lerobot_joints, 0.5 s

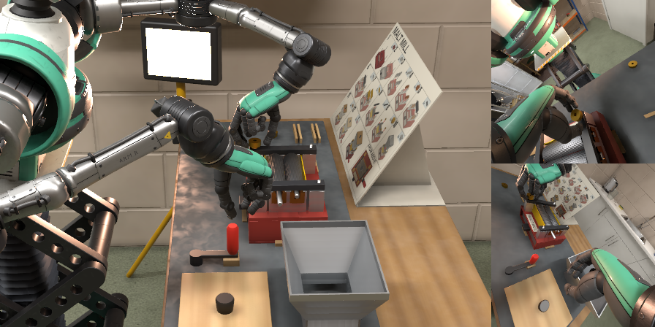R joints -25 82 42 132 88 -63 3, 415 -270 203, 0 0 -100, 82 57 0, 18, tips 15 31 124, 23 63 125, 6 64 125, -10 40 66, -21 39 60. L joints 99 23 -95 74 124 -104 -120, 456 68 149, 0 -2 -100, 100 9 0, 31, tips 16 -24 124, 24 -71 125, 7 -70 125, -10 -40 60, -22 -40 55. Torso joints 216. Base. Camera 386 -1298 858, 3 87 -49, 100 -4 0
{"right_j1.pos": -25.1, "right_j2.pos": 82.1, "right_j3.pos": 41.8, "right_j4.pos": 132.1, "right_j5.pos": 88.4, "right_j6.pos": -63.0, "right_j7.pos": 3.0, "right_grip.pos": 19, "right_thumb_x.pos": 15.2, "right_thumb_y.pos": 30.8, "right_thumb_z.pos": 124.3, "right_index_x.pos": 23.4, "right_index_y.pos": 63.4, "right_index_z.pos": 125.0, "right_middle_x.pos": 5.7, "right_middle_y.pos": 63.7, "right_middle_z.pos": 125.0, "right_ring_x.pos": -10.1, "right_ring_y.pos": 40.2, "right_ring_z.pos": 65.9, "right_little_x.pos": -21.1, "right_little_y.pos": 38.8, "right_little_z.pos": 59.5, "left_j1.pos": 99.1, "left_j2.pos": 22.7, "left_j3.pos": -94.6, "left_j4.pos": 74.5, "left_j5.pos": 123.6, "left_j6.pos": -104.4, "left_j7.pos": -120.4, "left_grip.pos": 32, "left_thumb_x.pos": 15.7, "left_thumb_y.pos": -24.2, "left_thumb_z.pos": 123.8, "left_index_x.pos": 23.6, "left_index_y.pos": -70.7, "left_index_z.pos": 125.1, "left_middle_x.pos": 6.6, "left_middle_y.pos": -70.1, "left_middle_z.pos": 125.0, "left_ring_x.pos": -9.6, "left_ring_y.pos": -40.3, "left_ring_z.pos": 60.4, "left_little_x.pos": -21.6, "left_little_y.pos": -39.8, "left_little_z.pos": 55.2, "t1.pos": 215.7, "forward.pos": 0.0, "left.pos": 0.0, "turn_left.pos": 0.0}

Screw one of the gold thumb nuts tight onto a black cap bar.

{"right_j1.pos": -25.1, "right_j2.pos": 82.0, "right_j3.pos": 41.8, "right_j4.pos": 132.1, "right_j5.pos": 88.4, "right_j6.pos": -63.0, "right_j7.pos": 2.9, "right_grip.pos": 19, "right_thumb_x.pos": 15.2, "right_thumb_y.pos": 31.3, "right_thumb_z.pos": 124.3, "right_index_x.pos": 23.3, "right_index_y.pos": 63.3, "right_index_z.pos": 125.0, "right_middle_x.pos": 5.8, "right_middle_y.pos": 63.7, "right_middle_z.pos": 124.9, "right_ring_x.pos": -10.2, "right_ring_y.pos": 40.2, "right_ring_z.pos": 66.0, "right_little_x.pos": -21.6, "right_little_y.pos": 38.7, "right_little_z.pos": 59.9, "left_j1.pos": 98.1, "left_j2.pos": 40.2, "left_j3.pos": -93.3, "left_j4.pos": 91.3, "left_j5.pos": 126.1, "left_j6.pos": -75.6, "left_j7.pos": -79.0, "left_grip.pos": 33, "left_thumb_x.pos": 15.9, "left_thumb_y.pos": -24.2, "left_thumb_z.pos": 123.8, "left_index_x.pos": 23.6, "left_index_y.pos": -70.1, "left_index_z.pos": 125.5, "left_middle_x.pos": 6.5, "left_middle_y.pos": -70.2, "left_middle_z.pos": 124.5, "left_ring_x.pos": -9.6, "left_ring_y.pos": -40.1, "left_ring_z.pos": 65.3, "left_little_x.pos": -21.6, "left_little_y.pos": -39.7, "left_little_z.pos": 57.8, "t1.pos": 215.7, "forward.pos": -0.1, "left.pos": 0.1, "turn_left.pos": 0.0}
